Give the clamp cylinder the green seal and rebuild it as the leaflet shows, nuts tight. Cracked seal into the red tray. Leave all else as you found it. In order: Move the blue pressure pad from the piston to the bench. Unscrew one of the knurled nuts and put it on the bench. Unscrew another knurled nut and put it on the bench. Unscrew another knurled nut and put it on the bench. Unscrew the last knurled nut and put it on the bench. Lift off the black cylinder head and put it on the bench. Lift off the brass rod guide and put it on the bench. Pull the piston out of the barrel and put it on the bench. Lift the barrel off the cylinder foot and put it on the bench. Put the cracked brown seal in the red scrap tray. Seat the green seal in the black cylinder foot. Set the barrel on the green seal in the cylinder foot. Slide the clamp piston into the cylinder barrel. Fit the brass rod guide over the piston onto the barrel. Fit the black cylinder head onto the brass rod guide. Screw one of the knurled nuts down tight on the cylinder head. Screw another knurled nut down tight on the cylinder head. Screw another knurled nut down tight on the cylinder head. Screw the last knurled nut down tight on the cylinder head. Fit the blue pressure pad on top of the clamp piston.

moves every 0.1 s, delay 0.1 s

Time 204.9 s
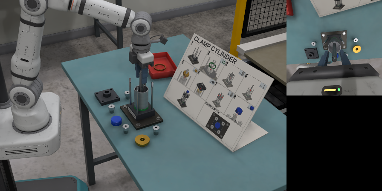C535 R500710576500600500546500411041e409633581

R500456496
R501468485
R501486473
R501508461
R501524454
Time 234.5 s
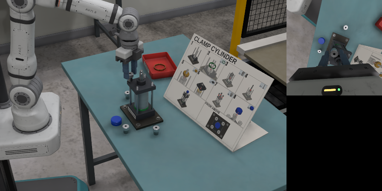C535 R489711579500600500534500594035e399632582

hold
R500499500500497500500
hold
hold
R500499500500504500490
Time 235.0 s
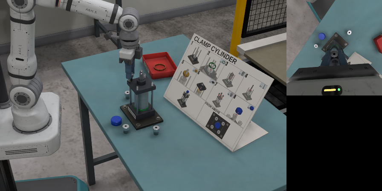C535 R489711579500600500528500596026e399632582

R500499500500525500500
R500499500500548500500
R500499500500561500500
R500499500500563500500
R500499500500563499500
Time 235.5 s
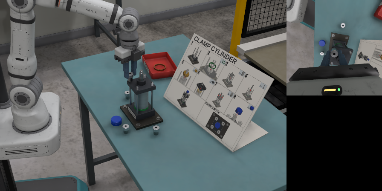C535 R489711579500600500587500550026e399632582

R500499500500563499500
R500499500500564500500
R500499501500564500500
R501499500500564500500
R501499500500563500500
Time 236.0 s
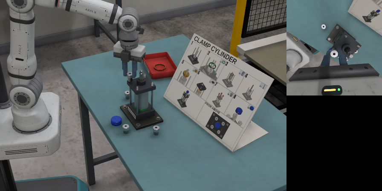C535 R489711579500600500577500436026e399632582

R501500500500563500500
R501500500500563500500
R501500500499564500500
R501500500499564500500
R501500500500564500500
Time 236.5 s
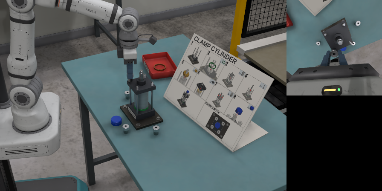C535 R489711579499600500477500403026e399632582

R501500499500563499500
R501500499499563500500
R501500499499564500500
R501500499499564500500
R501500499499564500500
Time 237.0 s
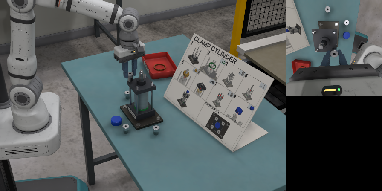C535 R489711580499600500406500466026e399632582

R501500499499563500500
R500500499499563500500
R500500499499564500500
R500500499500564500500
R500500499500563500500
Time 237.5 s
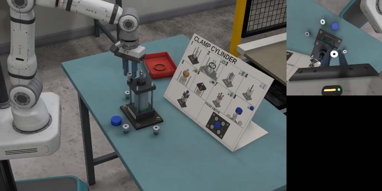C535 R489711580500600501436499577026e399632582

R500500499500559500500
R500500499500539500500
R500499499500517500500
hold
hold
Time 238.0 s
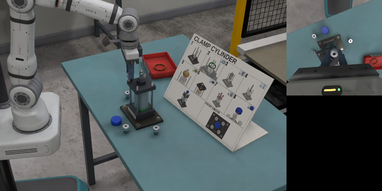C535 R489711579500600501477499597026e399632582

R499499499500499500510
hold
hold
R500500500
R500500501500496501500
R500500501500476501500
